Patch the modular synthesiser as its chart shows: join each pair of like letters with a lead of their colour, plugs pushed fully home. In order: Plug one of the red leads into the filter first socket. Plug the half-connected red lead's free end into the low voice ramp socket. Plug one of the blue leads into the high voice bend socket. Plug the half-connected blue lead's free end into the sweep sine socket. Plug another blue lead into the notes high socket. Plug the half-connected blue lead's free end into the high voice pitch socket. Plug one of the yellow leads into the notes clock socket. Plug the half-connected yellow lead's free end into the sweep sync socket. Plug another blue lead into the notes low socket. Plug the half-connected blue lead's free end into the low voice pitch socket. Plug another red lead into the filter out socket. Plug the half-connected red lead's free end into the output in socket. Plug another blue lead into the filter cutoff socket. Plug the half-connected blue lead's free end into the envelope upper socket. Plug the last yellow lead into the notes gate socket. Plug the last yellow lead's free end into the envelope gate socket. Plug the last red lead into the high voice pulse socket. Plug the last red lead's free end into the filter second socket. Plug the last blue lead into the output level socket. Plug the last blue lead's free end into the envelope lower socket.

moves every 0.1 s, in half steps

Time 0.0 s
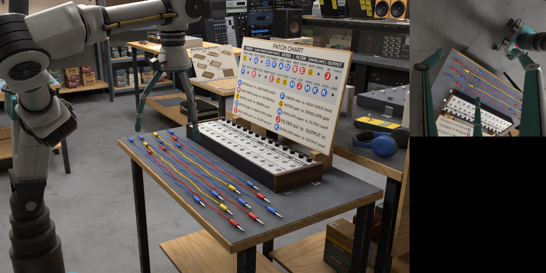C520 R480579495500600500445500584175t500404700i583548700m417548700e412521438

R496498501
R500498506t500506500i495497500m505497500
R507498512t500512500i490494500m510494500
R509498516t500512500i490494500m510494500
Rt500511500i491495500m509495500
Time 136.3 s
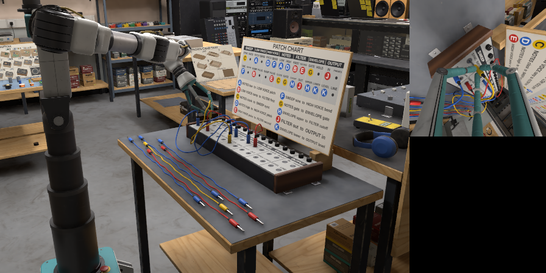C520 R502624678556575466565434462010t500490698i512505699m489505699e453545616

hold
hold
hold
hold
R497502499
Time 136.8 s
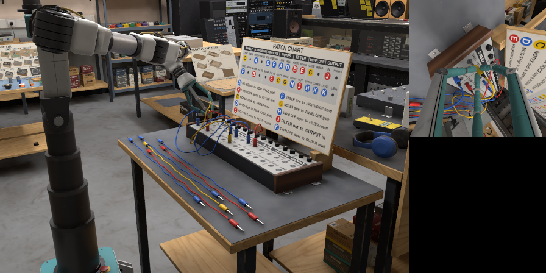C520 R502624678557575466565434462010t500490698i512505699m489505699e452546616

R497506499i492499497m508499497e494512500
Rt500501500i497500499m503500499e494514500
R497502499t500499500i501500500m499500500
Rt500498500i501500500m499501500
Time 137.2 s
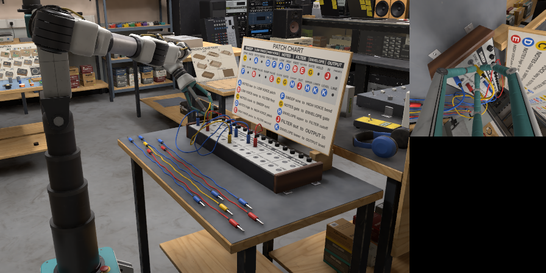C520 R502625678557575466565434462011t500490698i512506699m489505699e452548616

R497498499t500497500i501501500m499501500
Rt500497500i502501500m498502500
Rt500494500i505503500m495503500
Rt500493501i505504500m494504500
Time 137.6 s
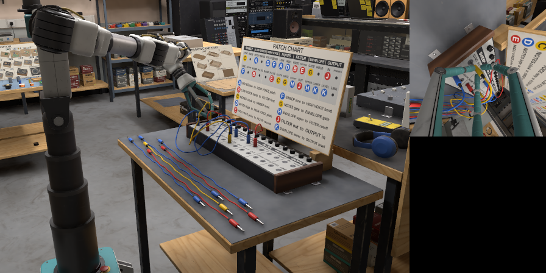C520 R502625678557575466565434462019t500485698i515507699m485507699e452548616

Rt500494501
Rt500496501m498502500
Ri501501500
R499496498503500503500
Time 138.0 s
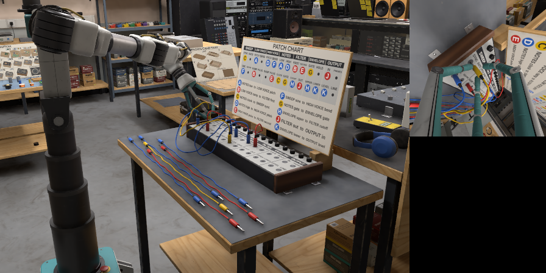C520 R502625678557575466565434462030t500479699i519510699m481510699e452548616

R499496498506500509500
R502494495512500519500m500501500e534488478
R504492494515500526500
R506486493520500533500
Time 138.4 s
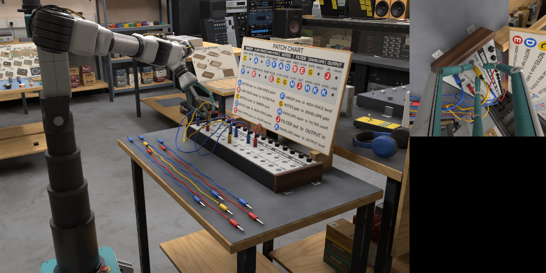C520 R502625678550581470570441459031t500479699i519510699m481511699e456547612

R506484493522500539500
R508480493525500540500
R509476490525500540500
R510474492525500540500
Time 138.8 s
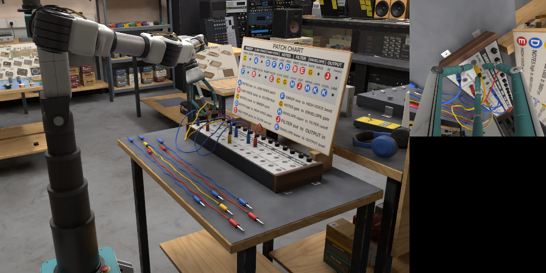C520 R502623678531593482580464453031t500479699i519510699m481511699e465546603

R508474493523500540500
R508474493521500537500
R506476493520500533500t500502500i498500500m501499500
R505480496517500526500t500503499i497499499m503498499
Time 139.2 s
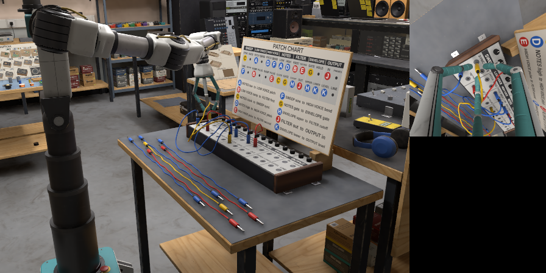C520 R502620678510599494586488450030t500479699i519511699m481511699e471546596

R503484497513500521500t500507498i492496498m508495498
Rt500500501i500500501m500501500
Rt500503500i497498500m503498500
R496498501501500502500t500497501i502501501m497502501
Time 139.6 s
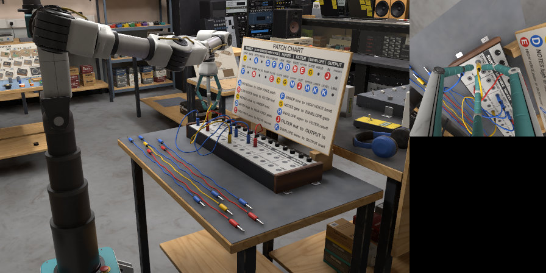C520 R502618678501600500586499449023t500482699i515509699m485509698e472547593

Rt500499500m499501501
hold
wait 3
R496498501
R494498502
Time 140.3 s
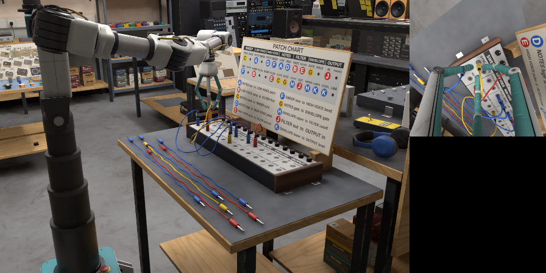C520 R502618678500600500586499449024t500481699i516509699m484510699e472547593

hold
R496498501
hold
hold
R502498499t500504500i497498500m504498500
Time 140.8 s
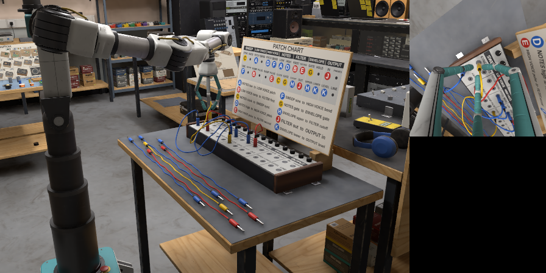C520 R502618678500600500586499449024t500482699i516509699m484509699e472547594

R506498498
R506498498t500504500i497498500m504497500
Rt500504500i497498500m504497500
R498498501t500504500i497498500m504498500
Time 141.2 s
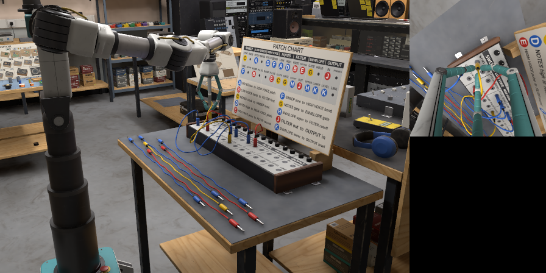C520 R503618678500600500586499449013t500488699i512506699m489506699e472546594

R494498502t500504500i497498500m504498500
R494508502t500504500i497498500m504498500
R494520502t500504500i497498500m504498500
R496532501t500504500i497498500m504498500
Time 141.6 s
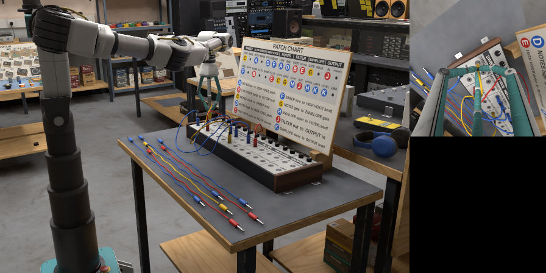C520 R503620678500600500586499449005t500492699i509505699m493504700e472547594

R498536501t500501499i498499499m502499499
R498540501t500506498i492496497m508495497
R498538501t500508497i490494496m510494496
R499536498t500507498i491495497
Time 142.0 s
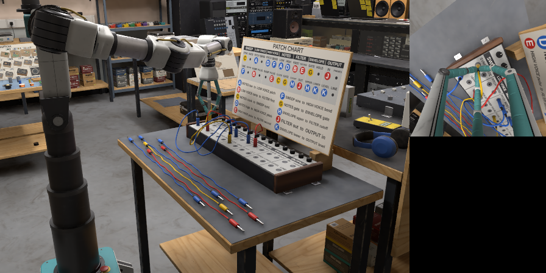C520 R503624678501600500586499449004t500493699i509505699m493503699e471548595

hold
hold
hold
R498508501t500505499i492496498m508496498
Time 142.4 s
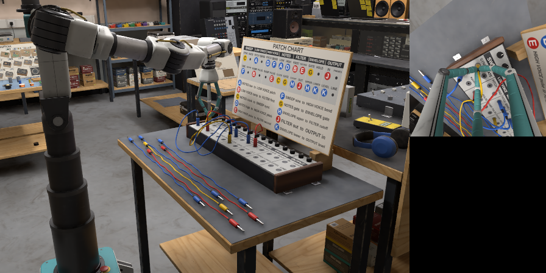C520 R503626678501600500586499449004t500493699i508505699m493503699e470549595

R498504501t500498499i499499499m501500499
R498498501t500491500i505503500m493505500
R498490501t500489501i508505501m491506501
R498474501t500490501i508505501m490507501
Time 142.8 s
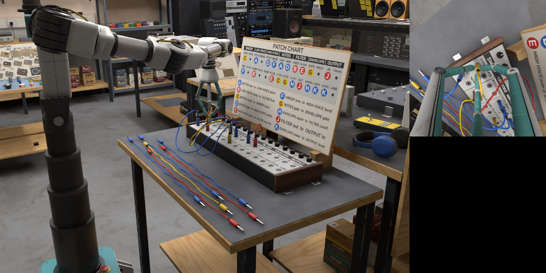C520 R503626678500600499586499449016t500485699i513507699m488507699e470549595

R497454499t500496501m495503501
R496428495i501501500m499501500
R497408486e519470482
R495396465e529474460
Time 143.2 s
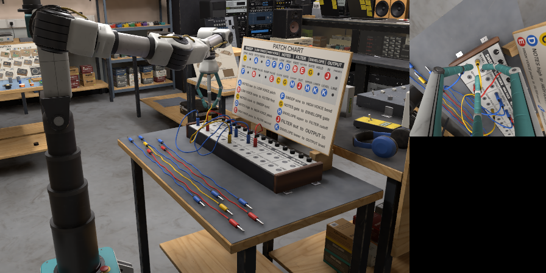C520 R503614677501600500586499449026t500481700i517510699m483510700e473546593

R492396438e538484439
R489410409499504498500
R487428389499510496500e549494392
R485450377496520491500e549478377
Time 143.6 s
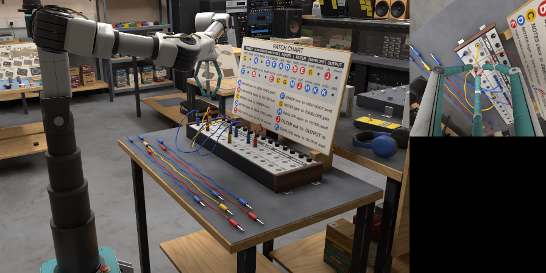C520 R502599662503600500584498446026t500481700i517510699m483510700e480544578

R484466369495528487500e547456371
R483478367493536483500e540446374
R482486365493540481500e530442378
R482494365492542480500e520452384
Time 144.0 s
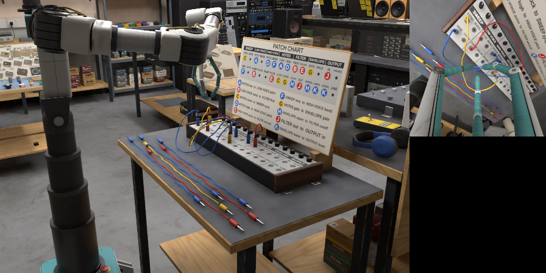C520 R501596639514599496571487431026t500481700i517510699m483510700e488537557

R485496366492542480500e513446393
R489502366492542480500e506460396
R492502367492542480500e501456400
R496506368494542479500e494464401
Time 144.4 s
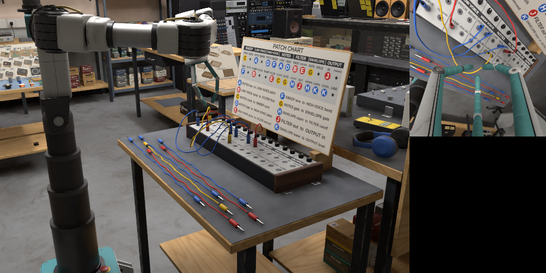C520 R500596616524596488550477417026t500481700i517510699m483510700e489529539

R498508367494542479500e490474405
R501512368494542479500e486482406
R503514369492542480500e484476412
R510516371492542480500e481474415
